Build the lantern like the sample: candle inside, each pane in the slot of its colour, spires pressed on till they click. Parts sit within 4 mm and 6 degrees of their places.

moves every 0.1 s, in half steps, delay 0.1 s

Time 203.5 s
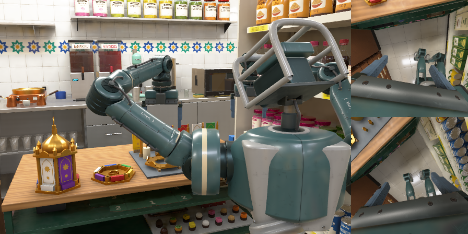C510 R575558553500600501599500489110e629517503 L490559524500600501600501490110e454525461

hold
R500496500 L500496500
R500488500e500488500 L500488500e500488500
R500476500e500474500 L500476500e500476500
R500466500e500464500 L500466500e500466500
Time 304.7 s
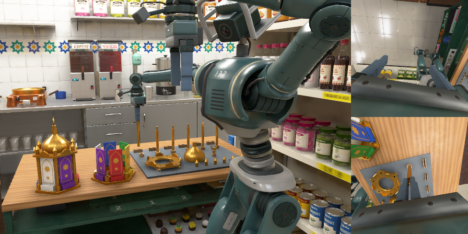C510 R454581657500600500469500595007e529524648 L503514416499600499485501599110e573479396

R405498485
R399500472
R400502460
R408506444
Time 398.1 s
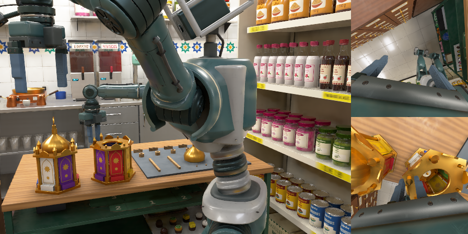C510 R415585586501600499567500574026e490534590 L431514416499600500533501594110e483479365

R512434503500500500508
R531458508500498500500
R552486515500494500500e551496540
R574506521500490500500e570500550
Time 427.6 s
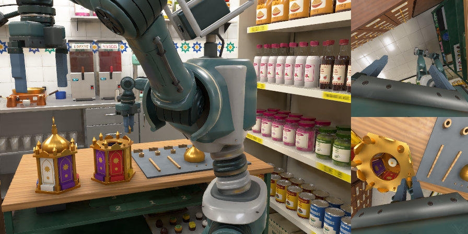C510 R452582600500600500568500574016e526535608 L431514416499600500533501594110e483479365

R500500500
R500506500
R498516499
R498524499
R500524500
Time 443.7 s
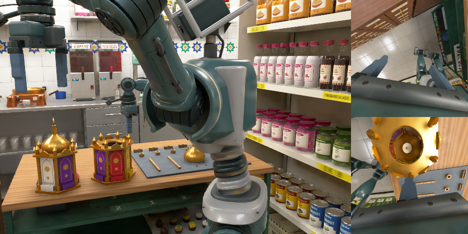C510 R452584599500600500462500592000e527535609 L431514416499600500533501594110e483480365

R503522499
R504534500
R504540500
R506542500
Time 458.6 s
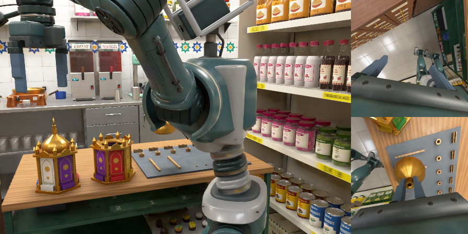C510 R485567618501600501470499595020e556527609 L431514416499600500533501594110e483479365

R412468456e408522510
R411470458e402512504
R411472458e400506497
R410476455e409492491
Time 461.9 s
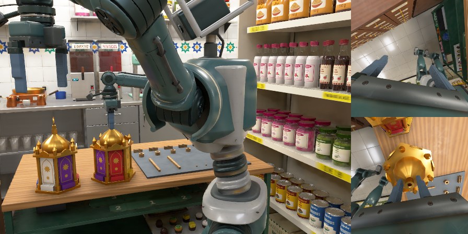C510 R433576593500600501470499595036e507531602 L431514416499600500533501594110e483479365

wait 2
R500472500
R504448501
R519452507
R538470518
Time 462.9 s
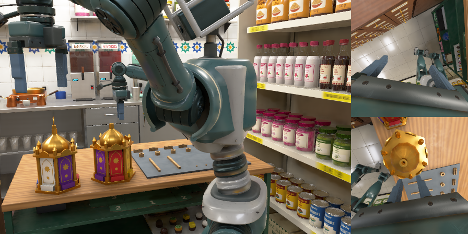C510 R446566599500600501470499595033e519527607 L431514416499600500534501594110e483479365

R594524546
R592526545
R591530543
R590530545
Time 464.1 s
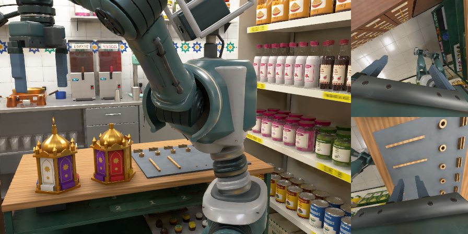C510 R506586629500600501470499595030e576521602 L431514416499600500533500594110e483480365

R588536544
R590536545e532490479
R591536543498500499500e530496480
R588536544
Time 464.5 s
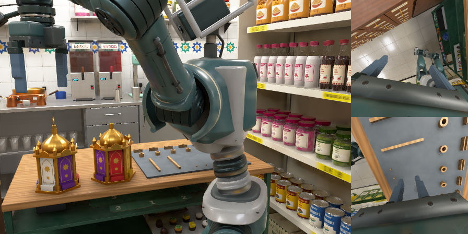C510 R526595639500600500470500595030e585517597 L431514416499600500534500594110e483479365

R586536543
R586536543
R578534538
R563532532
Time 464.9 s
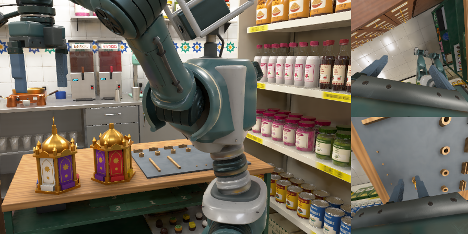C510 R546603648500600499470501595030e588517595 L431514416499600500534500594110e483479365

R543530522
R523526512
R510514506
hold
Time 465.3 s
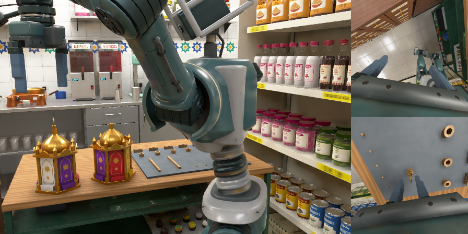C510 R556610653500600499470501595030e587518596 L431514416499600500533500594110e483479365

hold
hold
R500512500
R500524500502498501500
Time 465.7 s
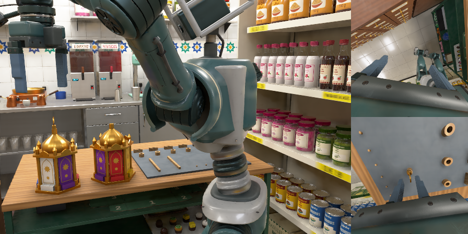C510 R556610654500600500470501595030e587518596 L431514416499600500533501594110e483479365

R498532499
R498538499500500500500
R500542500
R500542500
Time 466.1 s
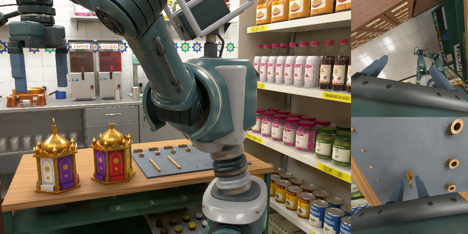C510 R556618654500600500469500595030e584520598 L431514415499600500533501594110e483479365

R500534500
R500522500
R500510500
hold
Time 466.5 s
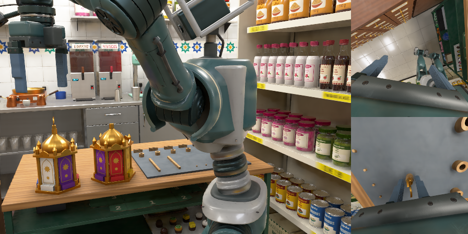C510 R556625654500600500469500595030e580522600 L431514416499600500533501594110e483479365

hold
R500500500500500500470
hold
hold
hold
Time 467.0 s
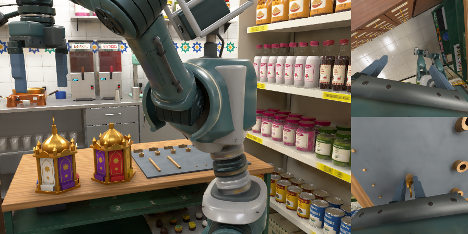C510 R556625654500600500469500595016e580522600 L431514416499600500534501594110e483479365

hold
hold
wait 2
R500474500
R496448499
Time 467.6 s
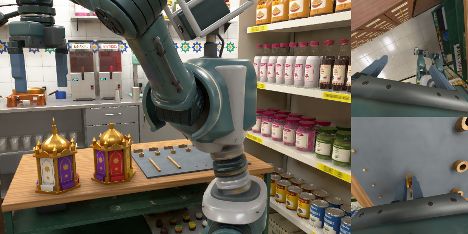C510 R556623654500600500469500595014e582522599 L431514416499600500533501594110e483479365

R484448491
R466460482
R444462473e513492490
R428458465e509496493
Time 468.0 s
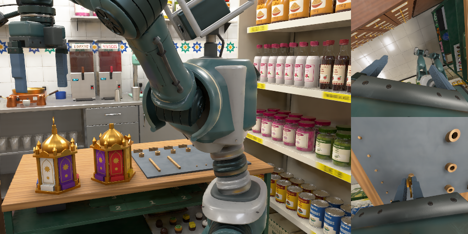C510 R551613651500600500469500595014e585519597 L431514416499600500533501594110e483479365

R419456459
R416458458
R411460458
R411458458500498500500
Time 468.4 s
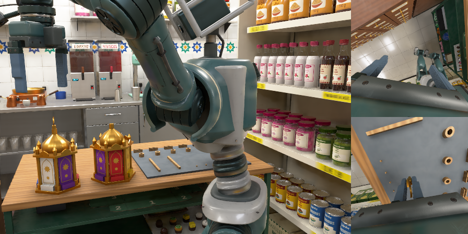C510 R533604642501600501469500595014e586518597 L431514416499600500533501594110e483479365

R414458457
R412460456
R411460458
R411460458
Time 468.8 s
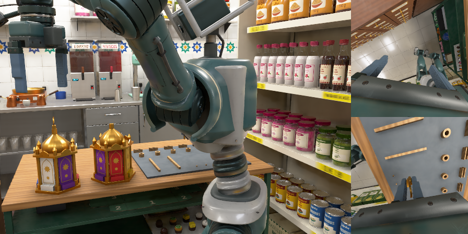C510 R513594632501600501468499595014e580519600 L431514416499600500533501594110e483479365

R412460456499498502500
R412460456
R412462456
R412462456
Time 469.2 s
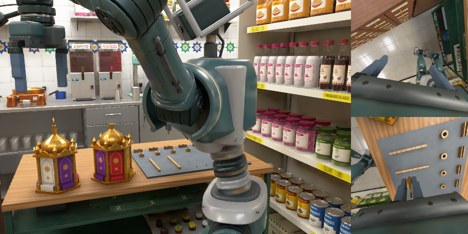C510 R494585623500600501468499595014e569523606 L431514416499600500534501594110e483479365

R411462458500498500500
R411460458
R412462456e413504513
R412462456
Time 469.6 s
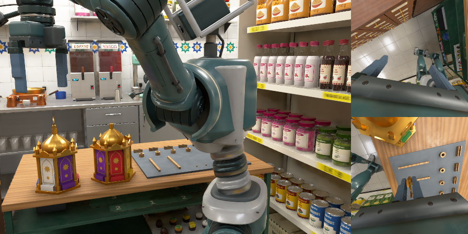C510 R474576613500600501467499594014e552527610 L431514416499600500534501594110e483479365

R412460456500498500500
R412462456
R412462456
R413462459
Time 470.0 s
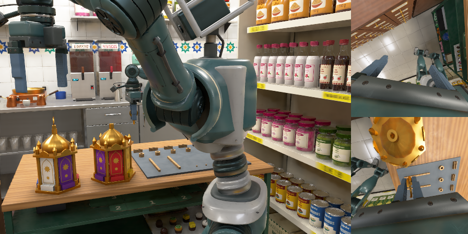C510 R454568603500600501466499594014e531527610 L431514416499600500533501594110e483479365

R417466460
R426472464
R443480471
R459488479
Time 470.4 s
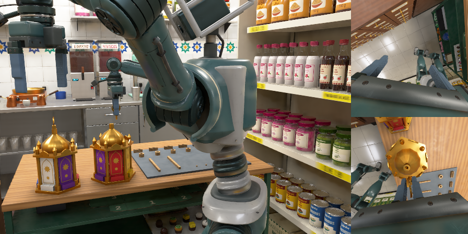C510 R437561595500600501466499594014e511525604 L431514416499600500533501594110e483479365

R478496489
hold
hold
hold
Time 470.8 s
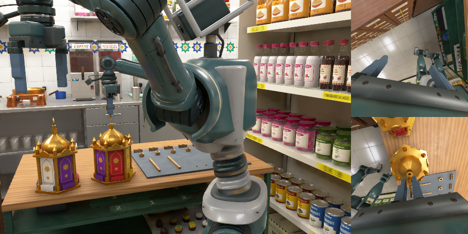C510 R433560592500600501466499594014e505524602 L431514416499600500534501594110e483479365

R501510503
R501522503499498497500
R501524503e503502503
R500522500500500500500
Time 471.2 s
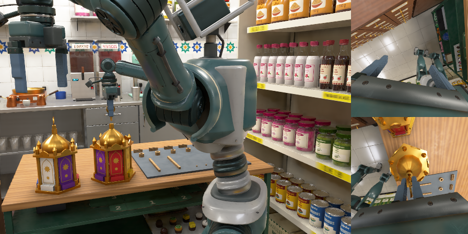C510 R433563593501600500465500594014e505525602 L431514416499600500533501594110e483479365

R500518500
R501518498
R500516500
R500514500
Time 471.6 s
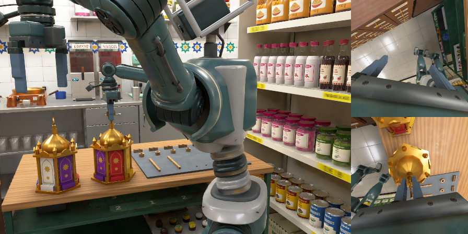C510 R433567593501600501466500594014e506526602 L431514416499600500533501594110e483479365

R500514500
R500514500
hold
R500502500
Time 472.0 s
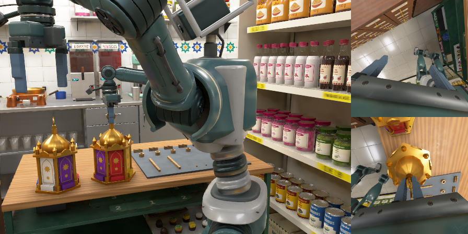C510 R433570593501600501466500594014e507527602 L431514416499600500534501594110e483479365

hold
hold
R500502500500500500514
hold
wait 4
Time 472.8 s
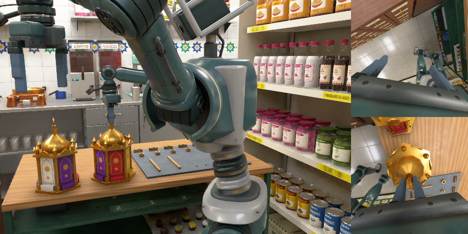C510 R433570593501600501466500594024e507528602 L431514416499600500534501594110e483479365

hold
hold
R500466500
R502434501
R507430492
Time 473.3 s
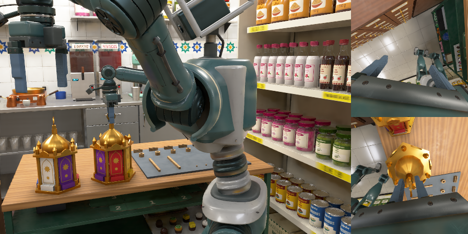C510 R433567593501600501466500594028e506527602 L431514416499600500533501594110e483479365

R514444482
R526462467e519470507
R541478452e530472512
R552486441
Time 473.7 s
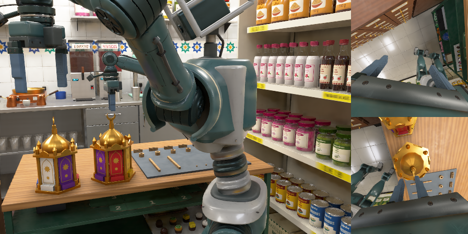C510 R437555589500600501465499594028e508521603 L431514416499600500533501594110e483479365

R552492439
R544496449
R532500463
R516500481
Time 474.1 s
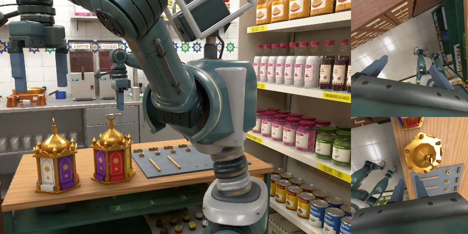C510 R447552576500600501466499594028e513519605 L431514415499600500533501594110e484480366

hold
hold
hold
hold
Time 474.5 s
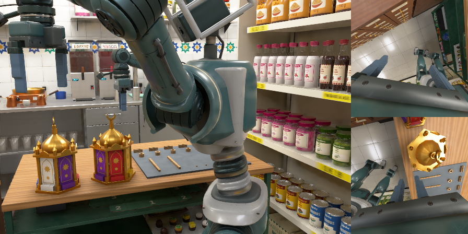C510 R450552574500600501466499594028e514520605 L431514416499600500533501594110e484480366

hold
hold
hold
hold
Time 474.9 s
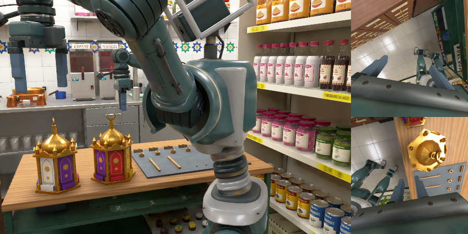C510 R450552574500600501466499594028e514520605 L431514416499600500533501594110e484480366

hold
hold
hold
hold
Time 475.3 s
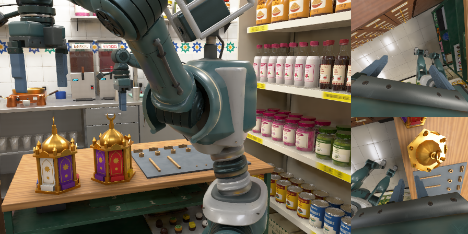C510 R450552574500600501466499594028e514520605 L431514416499600500533501594110e484480366

done
